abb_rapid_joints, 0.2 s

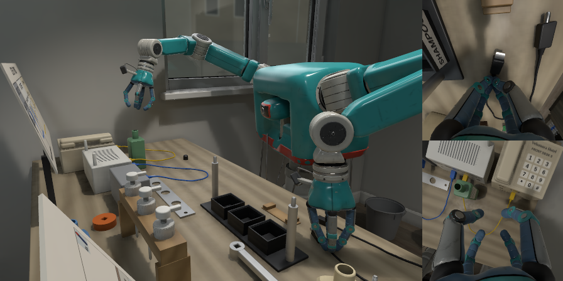R joints 117 50 -98 78 115 -65 145, 601 -139 198, 27 21 -94, -9 -97 -24, 45, tips 0 -29 123, 29 0 124, 0 29 123, -29 0 123. L joints 85 126 -106 135 -96 66 -94, 235 524 17, -3 13 -99, -50 -86 -10, 0, tips 0 5 125, 7 0 127, 0 -8 124, -9 0 125. Torso joints 299. Base. Camera 551 941 351, -20 -94 -27, -98 21 -1
T_ROB_R: MoveAbsJ [116.8,49.8,-98.4,78.0,114.8,-64.5,144.7], vmax, fine, tool0;
T_ROB_R: g_MoveTo 45.0;
T_ROB_R: Set_thumb [0.0,-29.1,123.2];
T_ROB_R: Set_index [29.1,0.0,123.6];
T_ROB_R: Set_middle [0.0,29.3,123.1];
T_ROB_R: Set_ring [-28.9,0.0,123.4];
T_ROB_L: MoveAbsJ [84.9,126.1,-106.1,134.6,-96.4,66.4,-93.8], vmax, fine, tool0;
T_ROB_L: g_MoveTo 0.3;
T_ROB_L: Set_thumb [0.0,5.4,125.3];
T_ROB_L: Set_index [7.2,0.0,127.3];
T_ROB_L: Set_middle [0.0,-8.4,124.5];
T_ROB_L: Set_ring [-8.5,0.0,125.4];
Set_torso [299.2];
Set_base [0.0,0.0,0.0];

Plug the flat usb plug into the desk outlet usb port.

T_ROB_R: MoveAbsJ [116.8,49.7,-98.5,78.0,114.8,-64.5,144.8], vmax, fine, tool0;
T_ROB_R: Set_thumb [0.0,-29.2,123.2];
T_ROB_R: Set_index [29.2,0.0,123.5];
T_ROB_R: Set_middle [0.0,29.4,123.0];
T_ROB_R: Set_ring [-29.7,0.0,123.3];
T_ROB_L: MoveAbsJ [85.3,127.5,-107.3,135.1,-96.9,66.2,-94.7], vmax, fine, tool0;
T_ROB_L: g_MoveTo 0.0;
T_ROB_L: Set_thumb [0.0,-1.5,123.5];
T_ROB_L: Set_index [-1.0,0.0,124.8];
T_ROB_L: Set_middle [0.0,0.6,125.5];
T_ROB_L: Set_ring [1.5,0.0,124.4];
